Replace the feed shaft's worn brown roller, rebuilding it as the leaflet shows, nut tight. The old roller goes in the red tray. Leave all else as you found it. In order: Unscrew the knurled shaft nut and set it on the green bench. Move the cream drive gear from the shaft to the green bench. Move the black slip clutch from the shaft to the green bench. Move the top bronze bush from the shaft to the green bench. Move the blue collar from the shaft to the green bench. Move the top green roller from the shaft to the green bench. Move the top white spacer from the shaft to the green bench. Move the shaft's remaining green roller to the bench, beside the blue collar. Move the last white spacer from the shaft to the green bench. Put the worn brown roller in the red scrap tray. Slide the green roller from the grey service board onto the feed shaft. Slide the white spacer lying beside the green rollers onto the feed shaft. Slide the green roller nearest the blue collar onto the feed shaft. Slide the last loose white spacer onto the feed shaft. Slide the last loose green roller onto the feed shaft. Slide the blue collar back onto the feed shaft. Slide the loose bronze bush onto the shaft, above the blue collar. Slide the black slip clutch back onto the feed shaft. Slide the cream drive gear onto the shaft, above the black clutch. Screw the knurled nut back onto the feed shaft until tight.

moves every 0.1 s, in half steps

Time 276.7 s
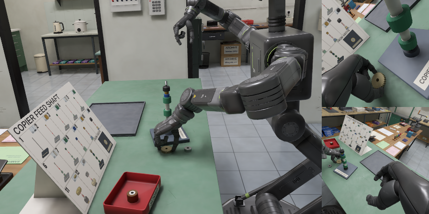C521 R528555596513591460405500469026t515518624i515575625m506544574r490540566l479539559e598541673 L498636489500600500597500477023t515480624i515427625m507457572r490460564l479461558e558564416

Lt501486497i502515497m500500497r500500497l501500498
Lm500500497r500500497l500500498
Lm500500497r500500497l500500498
hold
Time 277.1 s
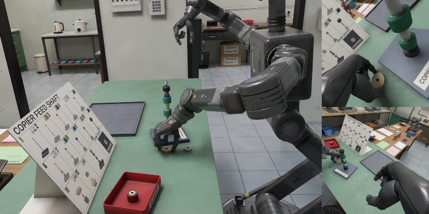C521 R528555596513591460405500469026t515518624i515575625m506544574r490540566l479539559e598541673 L498636489500600500597500477023t515480624i516427625m507456568r490460560l479460554e558564416

Lt500486498m500500497r500499497l500499498
L500490500
L500474500m500500497r500499498l500499498
L500446500
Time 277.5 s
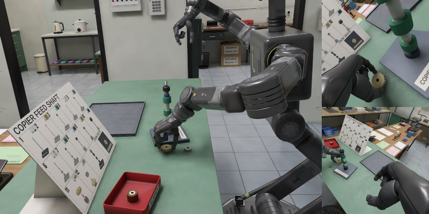C521 R527555596513591460405500469026t515518624i515575625m506544574r490540566l479539559e598541673 L498634489500600500597500477023t515480624i516427625m507456565r490459558l479459552e558563416

L502414502t501486497i501514497m500499498r499499498l500499499
L503390507
L504380511e504454501
L503378517r500498499
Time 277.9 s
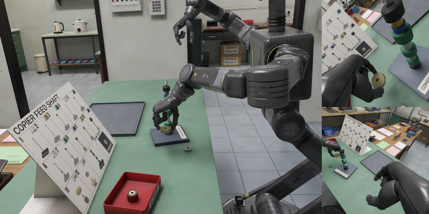C521 R528555596513591460405500469026t515518624i515575625m506544574r490540566l479539559e598541673 L498615490499600500597501477023t515480624i515427625m507456563r490458556l478458551e560557415

L504380523
L503382527
L503380529
L503382537e476440532
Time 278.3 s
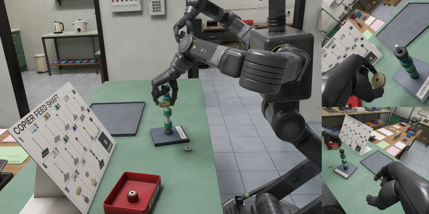C521 R527555596513591460405500469026t515518624i515575625m506544574r490540566l479539559e598541673 L498590496499600500597501477023t515480624i515427625m507455563r490457556l478458551e557549418

L507388548
L510410567
L512440588
L509470589
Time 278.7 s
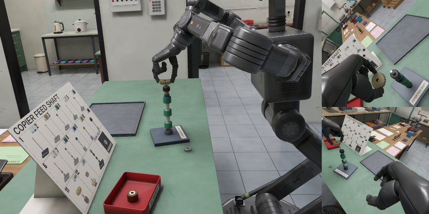C521 R528555596513591460405500469026t515518624i515575625m506544574r490540566l479539559e598541673 L500574510500600500597500477023t515480624i515427625m507455563r490457556l478458551e550538427

L509488573
L506498544
hold
L502500502
